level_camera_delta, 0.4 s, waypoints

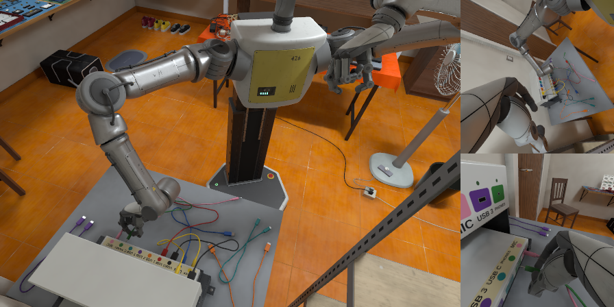R -305 871 366, -13 89 -43, -93 4 37, 0, tips 18 41 122, 19 61 124, 7 48 68, -12 46 60. L 300 357 510, 11 86 -49, 99 -8 8, 17, tips 16 -27 122, 18 -74 123, 7 -47 80, -11 -44 71. Base. Camera 923, 3 76 65, 100 -4 0

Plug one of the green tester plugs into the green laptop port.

R498501497500500500501t501515494i503485492m500500500r500500501 L500500500500500500499t499500500i500500500m500500499r500500500
